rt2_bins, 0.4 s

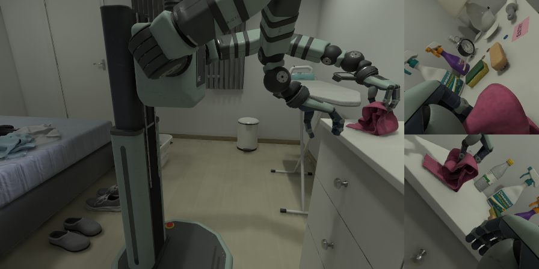R 493 -65 869, 26 1 -96, 96 0 26, 46, tips 13 10 105, 18 69 105, 3 68 105, -11 69 102. L 696 51 915, 15 -24 -96, -52 80 -28, 8, tips 11 -17 104, 17 -37 104, 3 -37 105, -11 -39 103. Base. Camera 273 -724 1066, -18 93 -32, 98 19 0

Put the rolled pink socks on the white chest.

0 128 128 128 128 128 128 110 128 128 128 128 128 128 128 128 128 128 128 128 114 151 118 78 98 132 255 128 128 128 128 128 128 128 128 128 128 128 128 128 128 128
